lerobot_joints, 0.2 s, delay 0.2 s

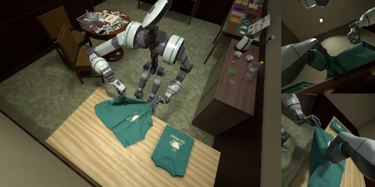R joints 52 53 -44 134 76 -73 -27, 458 -94 985, 11 -1 -99, 1 100 -1, 0, tips 15 58 150, 30 71 156, 5 76 157. L joints -27 15 -3 107 2 65 7, 326 203 842, 96 -27 -1, -1 1 -100, 0, tips 15 -52 151, 31 -66 154, 6 -69 155. Torso joints 517. Base. Camera 985 370 2012, -51 -24 -83, -49 87 5
{"right_j1.pos": 52.3, "right_j2.pos": 52.7, "right_j3.pos": -44.5, "right_j4.pos": 134.3, "right_j5.pos": 75.6, "right_j6.pos": -72.5, "right_j7.pos": -26.7, "right_grip.pos": 0, "right_thumb_x.pos": 15.4, "right_thumb_y.pos": 57.5, "right_thumb_z.pos": 149.7, "right_index_x.pos": 29.9, "right_index_y.pos": 70.5, "right_index_z.pos": 155.5, "right_middle_x.pos": 5.4, "right_middle_y.pos": 75.8, "right_middle_z.pos": 157.3, "left_j1.pos": -26.5, "left_j2.pos": 14.6, "left_j3.pos": -3.1, "left_j4.pos": 106.9, "left_j5.pos": 2.4, "left_j6.pos": 65.0, "left_j7.pos": 7.2, "left_grip.pos": 0, "left_thumb_x.pos": 14.7, "left_thumb_y.pos": -52.3, "left_thumb_z.pos": 150.9, "left_index_x.pos": 30.6, "left_index_y.pos": -66.1, "left_index_z.pos": 154.1, "left_middle_x.pos": 5.8, "left_middle_y.pos": -69.2, "left_middle_z.pos": 155.4, "t1.pos": 517.1, "forward.pos": 0.0, "left.pos": 0.0, "turn_left.pos": 0.0}

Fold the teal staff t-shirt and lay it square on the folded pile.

{"right_j1.pos": 52.2, "right_j2.pos": 52.9, "right_j3.pos": -44.4, "right_j4.pos": 134.7, "right_j5.pos": 75.4, "right_j6.pos": -72.5, "right_j7.pos": -26.5, "right_grip.pos": 0, "right_thumb_x.pos": 25.9, "right_thumb_y.pos": 85.2, "right_thumb_z.pos": 135.5, "right_index_x.pos": 28.9, "right_index_y.pos": 41.3, "right_index_z.pos": 141.7, "right_middle_x.pos": 6.8, "right_middle_y.pos": 55.2, "right_middle_z.pos": 146.9, "left_j1.pos": -27.9, "left_j2.pos": 14.4, "left_j3.pos": -2.8, "left_j4.pos": 107.3, "left_j5.pos": 2.4, "left_j6.pos": 66.4, "left_j7.pos": 6.8, "left_grip.pos": 0, "left_thumb_x.pos": 26.3, "left_thumb_y.pos": -85.7, "left_thumb_z.pos": 134.8, "left_index_x.pos": 28.7, "left_index_y.pos": -42.2, "left_index_z.pos": 142.2, "left_middle_x.pos": 6.9, "left_middle_y.pos": -54.6, "left_middle_z.pos": 147.4, "t1.pos": 517.1, "forward.pos": -0.1, "left.pos": 0.0, "turn_left.pos": 0.0}
